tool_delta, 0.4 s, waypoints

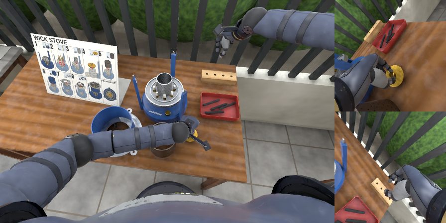R 225 483 574, 0 100 0, -21 0 98, 12, tips 15 28 124, 15 66 126, 6 44 74, -10 40 66, -21 39 59. L 107 707 294, 0 100 0, -54 0 -84, 5, tips 15 -31 124, 16 -59 125, 6 -44 72, -10 -40 64, -21 -39 57. Base. Head -5 60. Camera 736, 0 87 50, 100 0 0

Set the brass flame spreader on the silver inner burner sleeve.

R500500500500500500499t500499500i499500500m500500500r500500500l500500500 L499501469500500500495t501488496i502512496m500500495r500500496l501500497 E501499
